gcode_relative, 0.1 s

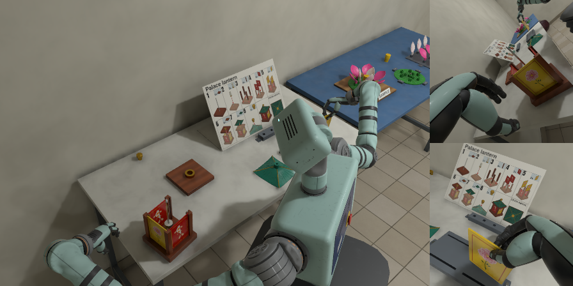R 140 -666 166, 19 44 -88, 92 -40 0, 0, tips 14 34 104, 18 45 103, 4 44 101. L 543 281 179, 2 -34 -94, -6 94 -34, 40, tips 13 -13 104, 18 -65 105, 4 -66 105. Base. Camera -27 749 1167, 34 -68 -66, -89 -46 2

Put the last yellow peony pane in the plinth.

T2 G91 G1 X0.0 Y0.0 Z0.0 A0.0 B0.0 C0.0 S39.6
